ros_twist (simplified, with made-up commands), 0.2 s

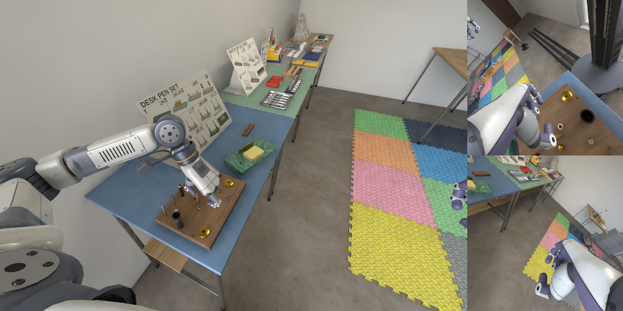R 470 -300 1012, 0 1 -100, 100 1 0, 11, tips 18 28 107, 18 66 108, 6 43 74, -10 40 66, -21 39 59. L 389 240 883, 2 15 -99, 14 98 15, 26, tips 16 -19 106, 16 -76 108, 7 -43 74, -10 -40 66, -21 -39 59. Head 22 42. Camera 127 32 1350, 68 28 -67, 38 -92 0

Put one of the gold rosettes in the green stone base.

right_twist: {linear: {x: 0.000, y: 0.000, z: 0.000}, angular: {x: 0.00, y: 0.00, z: 0.00}}
right_gripper: {position: 0.012}
right_thumb: {thumb_x: 0.000, thumb_y: 0.000, thumb_z: 0.000}
right_index: {index_x: 0.000, index_y: 0.000, index_z: 0.000}
right_middle: {middle_x: 0.000, middle_y: 0.000, middle_z: 0.000}
right_ring: {ring_x: 0.000, ring_y: 0.000, ring_z: 0.000}
right_little: {little_x: 0.000, little_y: 0.000, little_z: 0.000}
left_twist: {linear: {x: -0.064, y: -0.031, z: -0.049}, angular: {x: -0.18, y: 0.04, z: -0.70}}
left_gripper: {position: 0.026}
left_thumb: {thumb_x: 0.000, thumb_y: 0.000, thumb_z: 0.000}
left_index: {index_x: 0.000, index_y: 0.000, index_z: 0.000}
left_middle: {middle_x: 0.000, middle_y: 0.000, middle_z: 0.000}
left_ring: {ring_x: 0.000, ring_y: 0.000, ring_z: 0.000}
left_little: {little_x: 0.000, little_y: 0.000, little_z: 0.000}
head: {pan: 0.00, tilt: 0.00}
